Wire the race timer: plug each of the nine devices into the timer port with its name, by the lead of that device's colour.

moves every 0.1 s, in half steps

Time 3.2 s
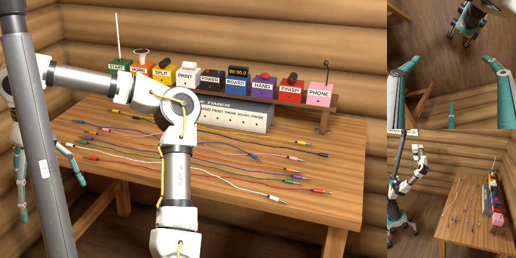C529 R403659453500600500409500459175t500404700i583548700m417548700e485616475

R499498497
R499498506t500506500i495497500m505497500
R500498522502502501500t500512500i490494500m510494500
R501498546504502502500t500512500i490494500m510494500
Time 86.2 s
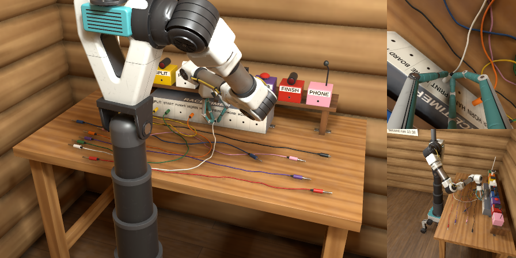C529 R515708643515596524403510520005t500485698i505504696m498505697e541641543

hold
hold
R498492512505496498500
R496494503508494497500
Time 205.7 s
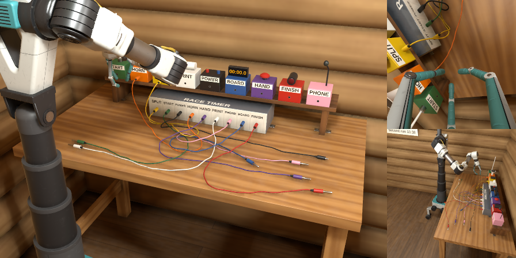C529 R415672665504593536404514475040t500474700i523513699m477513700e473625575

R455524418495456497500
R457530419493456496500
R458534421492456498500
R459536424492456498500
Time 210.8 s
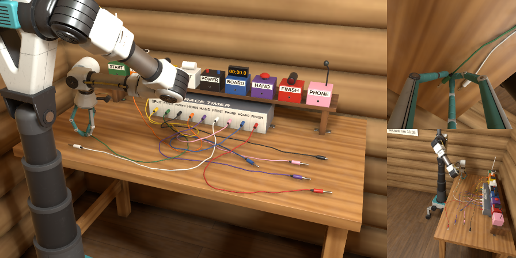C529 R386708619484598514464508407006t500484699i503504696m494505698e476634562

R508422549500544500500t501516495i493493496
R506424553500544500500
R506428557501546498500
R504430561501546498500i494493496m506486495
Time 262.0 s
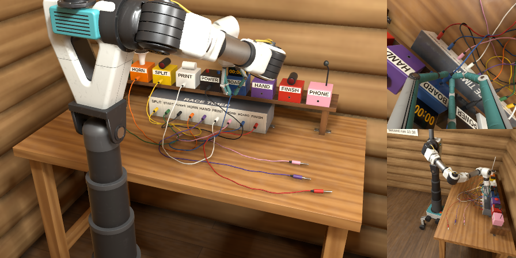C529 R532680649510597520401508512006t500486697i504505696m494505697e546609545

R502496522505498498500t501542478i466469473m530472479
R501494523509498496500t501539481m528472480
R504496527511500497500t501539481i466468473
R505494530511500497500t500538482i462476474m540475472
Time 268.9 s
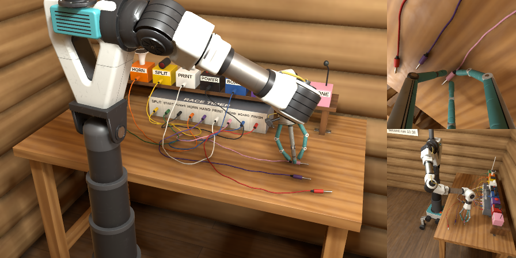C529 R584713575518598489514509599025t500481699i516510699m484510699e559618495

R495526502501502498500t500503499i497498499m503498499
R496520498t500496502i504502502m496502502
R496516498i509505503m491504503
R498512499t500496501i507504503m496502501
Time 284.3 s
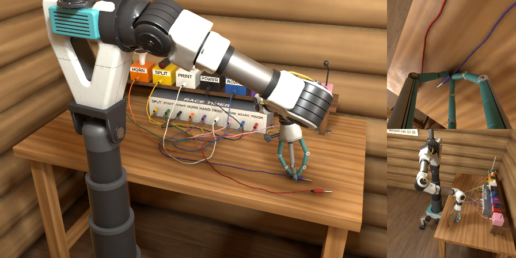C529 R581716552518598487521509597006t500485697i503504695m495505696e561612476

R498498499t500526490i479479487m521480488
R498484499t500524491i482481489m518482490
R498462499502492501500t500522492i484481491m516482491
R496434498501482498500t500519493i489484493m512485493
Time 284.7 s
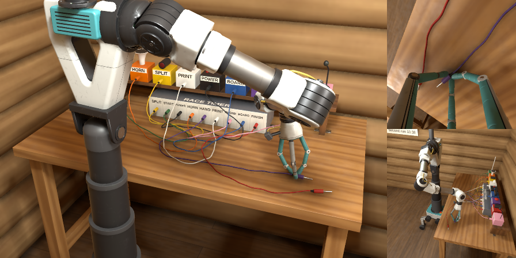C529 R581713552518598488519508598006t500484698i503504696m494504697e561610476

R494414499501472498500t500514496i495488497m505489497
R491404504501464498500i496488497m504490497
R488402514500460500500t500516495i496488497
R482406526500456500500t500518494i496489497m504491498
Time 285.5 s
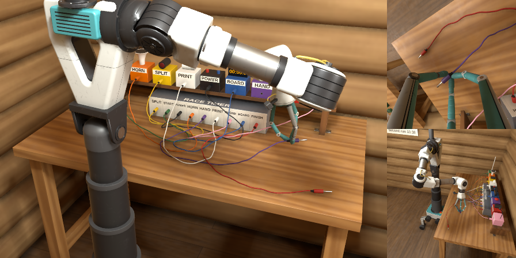C529 R575685565522598499470507595007t500483698i505503697m493504697e565600474

R455460581501454498500m501491498e502520553
R454468584501456498500
R455474585501456498500
R457478586500456500500
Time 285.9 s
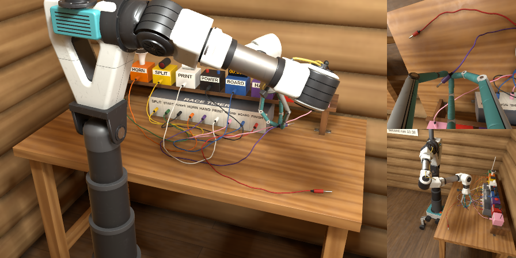C529 R568679580522597506445508583008t500483698i504503697m493504698e565604484

R459482587500456500500
R460488590501456498500
R461492590501456498500
R463494591501456498500
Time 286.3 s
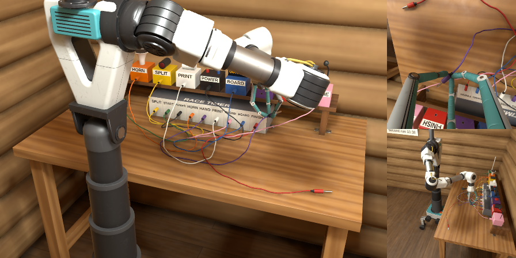C529 R561678596520597511425508565008t500483698i504503697m493504698e563609497

R463496591501456498500
R465498592501454498500t500519493
R469498592503454499500
R475500595503456499500
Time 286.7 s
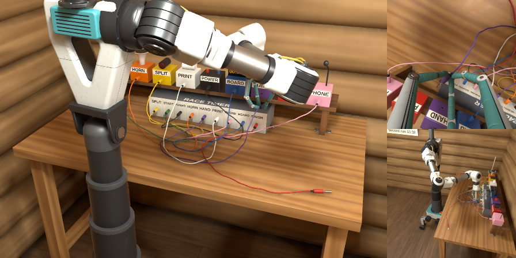C529 R555678613516597517410508542008t500484698i504504697m493504698e561612510

R483502593501458498500t500517494
R492506588501462498500
R501506575501470498500
R508508558502480501500
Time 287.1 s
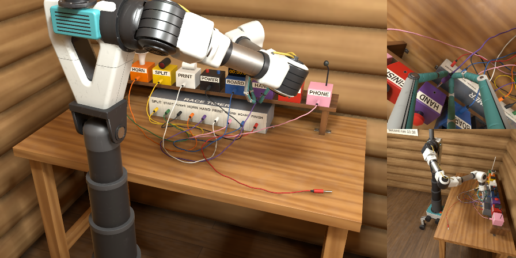C529 R554679629513597520403508522008t500484698i504503697m493504698e557612522

R507506538
R503502520
hold
R498496499501500498500
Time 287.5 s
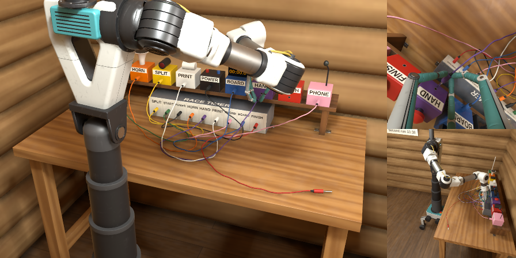C529 R555680633512597521402508519008t500484698i504503697m493504698e555612526

hold
hold
R499496502500498500500
R502496505497494501500
R504494509495490502500
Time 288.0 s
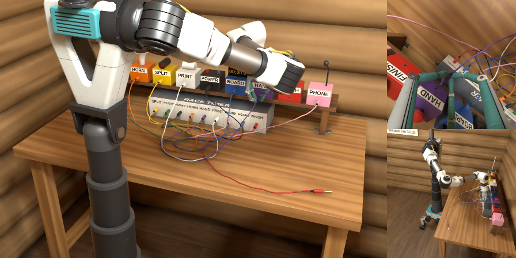C529 R556680633512597520402508518008t500484698i504503697m493504698e555612527

R503494511495490502500
R502496513t500518493
R502496513500498500500
R502498513
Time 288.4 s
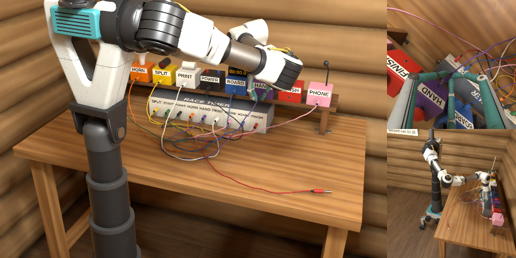C529 R557680635510598519401508513008t500484698i504504697m493504698e554610530

R502498510t500517494
hold
hold
hold
R500496504
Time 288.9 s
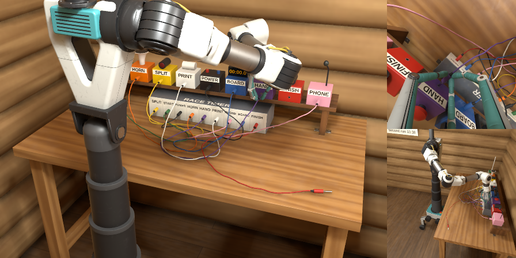C529 R557680637510598519401508513008t500484698i504504697m493504698e554610531

R502496510t500526490i488482491m511485493
R501496516t500532486i480478486m519480489
R500496518t500533485i479477485m519480488
R500494521503500499500t500537483i475474482m522477486
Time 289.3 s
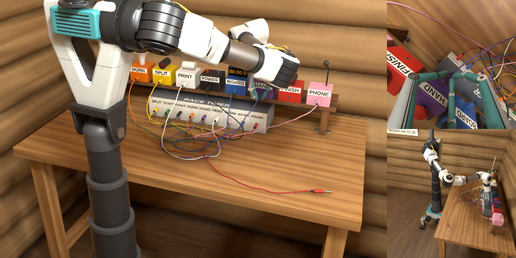C529 R558680638510598519401507513006t500485697i504504696m494504697e553610533

R500494521504500497500t500540480i471472478m527475482
R500494521506500497500t500543478i467469474m531472479
R500492522509500496500t500539480m530472479
R502494526511500497500t500539481m529472479
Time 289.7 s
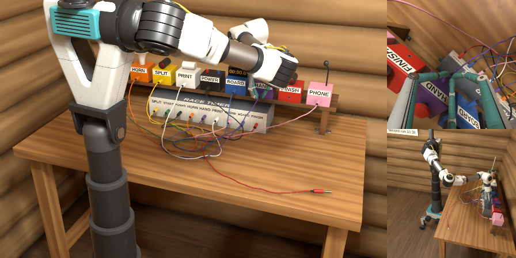C529 R558680640511597520401508514005t500485697i504504696m496504697e552610534

R503494529514498496500t500537483i460475472m539475472
R503496529511498497500
R500494525508498497500
R497492523
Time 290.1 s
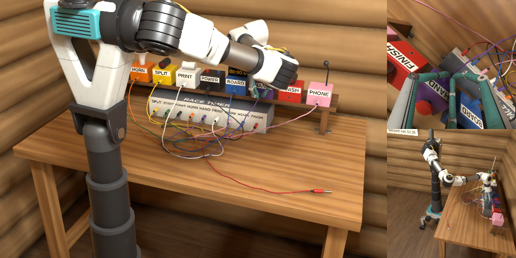C529 R560680642513596525402510515005t500486696i505505696m497505696e552611533

R497494523505498498500
hold
hold
hold
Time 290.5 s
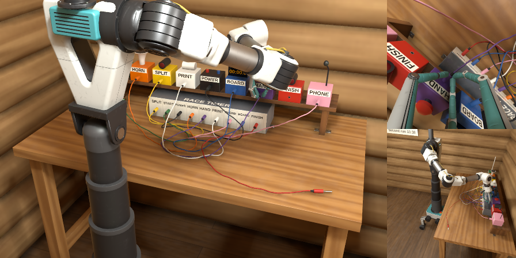C529 R560680643513596525402510515006t500486696i505505696m497505696e552611534

R496494520
R495494513504496500500
R495496504507492499500
R495498493516488495500
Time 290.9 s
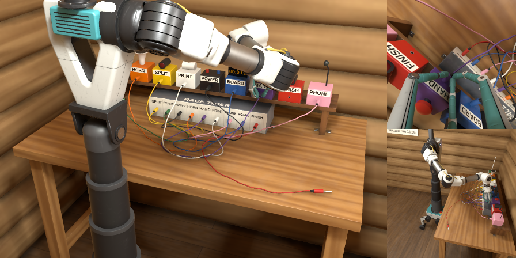C529 R560680642513595527401510513005t500486696i504505696m497505696e553612532

R494500486523486492500t500528488i469480481m530480481
R494498486520488492500t500510497i489493496m511493495
Rt500499500i502500501m501501500
Rt500499500i503501501m501501500
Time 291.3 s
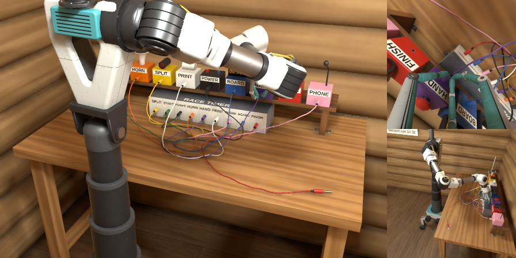C529 R559680642515592537401513508009t500483697i504506697m494506697e556613523

Rt500499499i503501500m501501499
Rt500499499i503501500m500501499
Rt500497500i504501500m498501500
Rm498501500
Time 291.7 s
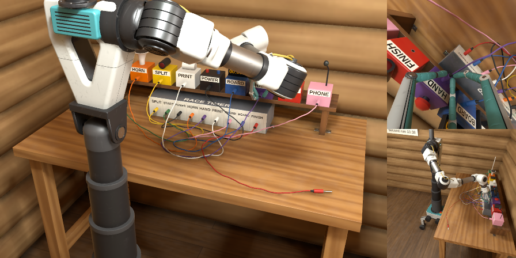C529 R559680641515592537401513508014t500480697i509507697m493507697e556613523

Rt500499500
Rt500501501i504502501m496502501
Rt500500502i507503502m491503502
Rt500499502i508503502m490503502
Rt500498501m492502501
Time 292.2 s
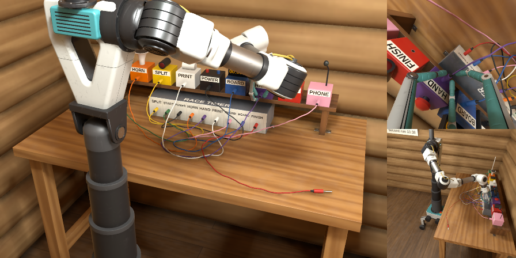C529 R559680641515592537401513508026t500480699i516510699m485510699e556613522

Rt500498501i503501501m496501501
Ri502501501
hold
R496496498t500497500i503502500m497501500
R492486489t500496500i504502500m496502500e509488491
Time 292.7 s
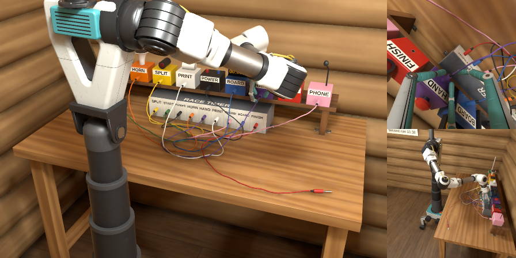C529 R559680641515592537401513508035t500476700i521512700m479512700e556613522

R490474477500502500500
R491462457499510502500m499501500
R491458439499518502500
R501462421498530504500
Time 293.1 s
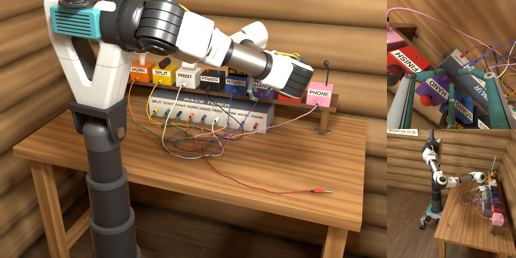C529 R558674633517592536402512515040t500474700i523513700m477513700e559611517

R509472410497538505500
R517486403497542505500
R524496402497542505500
R527504401497544505500
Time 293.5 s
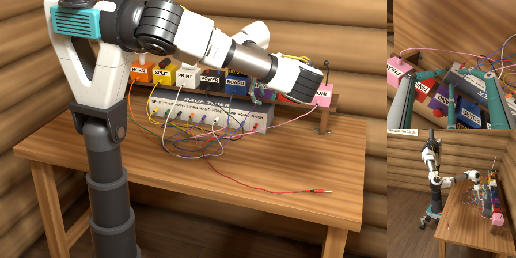C529 R562672616522593530408509539040t500474700i523513700m477513700e562609506

R531508403497544505500
R530514405495544504500
R531518406495544504500
R532520409497544505500
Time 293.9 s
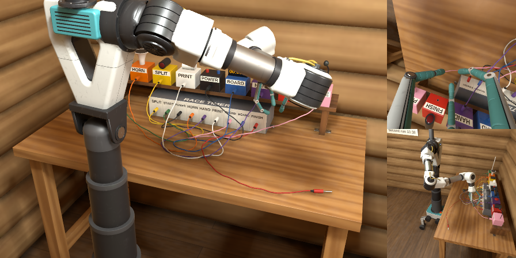C529 R569675598526594522422507562040t500474700i523513700m477513700e564607494

R533524407497544505500
R532528409497542505500
R532530409497544505500
R532530409497544505500
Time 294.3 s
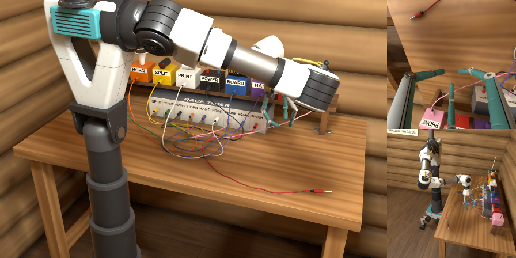C529 R575680582528595514441506581040t500474700i523513700m477513700e565604482

R532530409497544505500
R533532411495544504500
R533532411495544504500
R534532409497544505500
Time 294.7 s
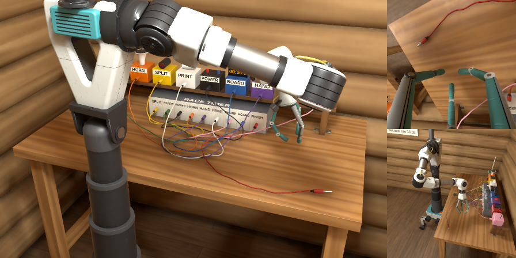C529 R581687565527596504465506593040t500474700i523513700m477513700e565600473

R534530409497542505500
R534532409497542505500
R533534411497544505500
R535540412497544505500
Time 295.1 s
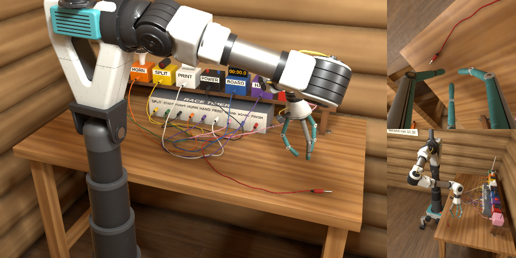C529 R587693549524597496490506599040t500474700i523513700m477513700e565593466

R533544416497544505500
R528552425497542505500
R524556433498538504500
R518554448498530504500
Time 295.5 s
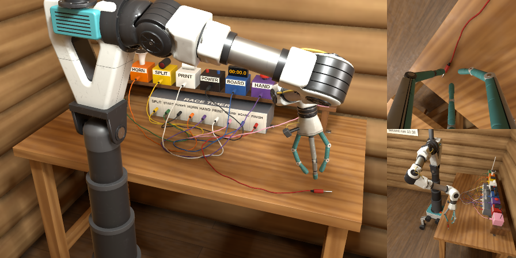C529 R592703535519598489515508599040t500474700i523513700m477513700e564590462

R512546464499520502500
R506528480
hold
hold
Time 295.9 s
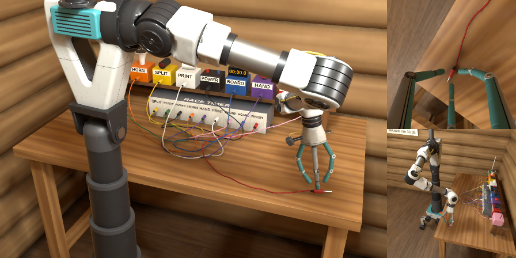C529 R594708531517598488521508597040t500474700i523513700m477513700e564592462

R496498500
hold
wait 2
R496508498500488500500t500505500i495497500m504497500
R496518498500476500500
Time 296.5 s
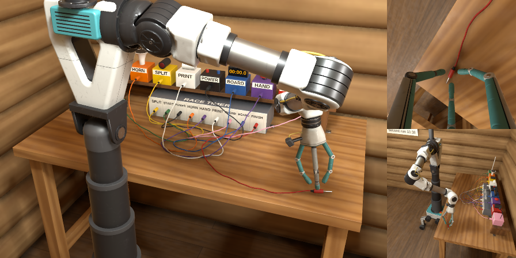C529 R594709532518598488518508598035t500477700i520512700m479512700e564592462

R496526495501466498500t500505500i495497500m504497500
R494528495501464498500t500504499i495497499m505497499
R494528495501470498500t500513496i484491494m516491494
R495526497500480500500t500501500i501500500m501500500
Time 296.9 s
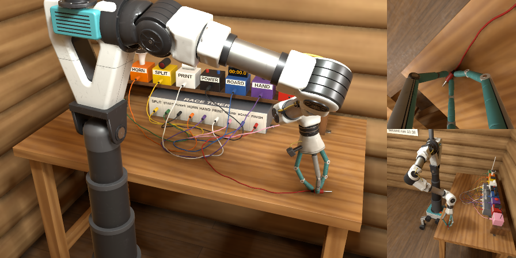C529 R594714531520598492498508600010t500487697i508505696m491505696e564593461

R496522498i505503502
R498518499t500494502i509505503m492505503
R499514497m497501501
Rt500504500i501502503m503498500
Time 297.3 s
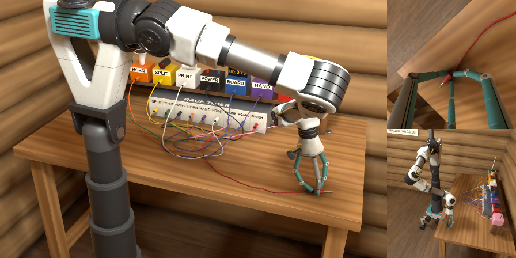C529 R593716532520598493495508600021t500481699i511505696m483510699e563595461

Ri502502504
Rm504498500
Rt500501500i501501503m504498500
Ri505504503m504498500
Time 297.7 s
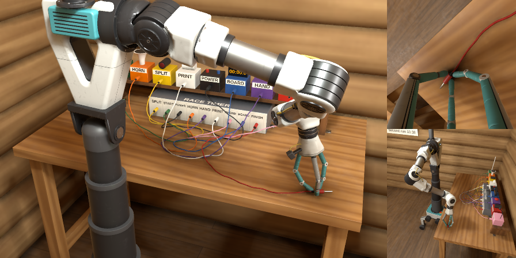C529 R593716532520598493495508600015t500483699i509505697m488507699e563595461

Rm504497500
Rt500507498i497499500m508495497
Rt500519493i481490493m521487490
Rt500530487i468483484m534479481
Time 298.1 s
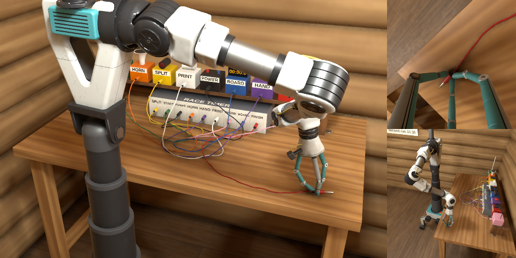C529 R593716531520598493495508600007t500485698i505505696m494506697e563595461

Rt500532486i469480482m533478480
Ri472479483m530478482
Rt500529488
Ri473478483m529477483
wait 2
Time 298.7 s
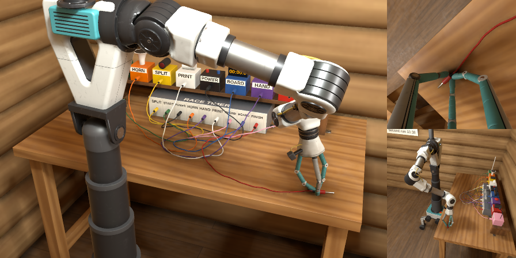C529 R594716531520598493495508600006t500486697i503504695m495506697e563595461

R500498509500500500500t500527490i478479486m525479486
R504486522500498500500t500524491i481480488m522480488
R512468542500490500500t500523491i482481489m519482489
R518450557501480498500t500520493i487484492m514485492
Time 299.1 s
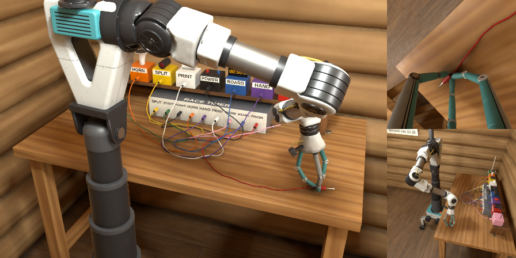C529 R595714536521598493492508599006t500485698i504503695m495505697e563596463

R520434569501470498500t500515496i493487496m507489496
R520424578501462498500t500515496e509492525
R514418584501456498500t500516495i493488496m506490497
R506416587500454500500t500518494i494489496m506490497
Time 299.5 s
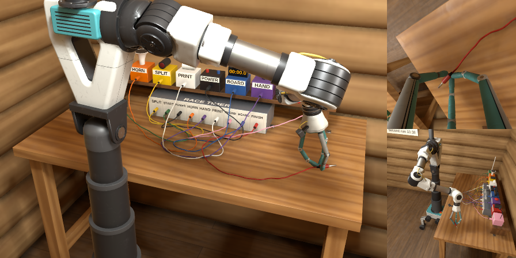C529 R599701550522597499469508595007t500483699i505503696m494504698e565595467

R491418586500454500500
R480418585501454498500m505490497
R469422585501454498500
R459426587501454498500i495488496m504491497
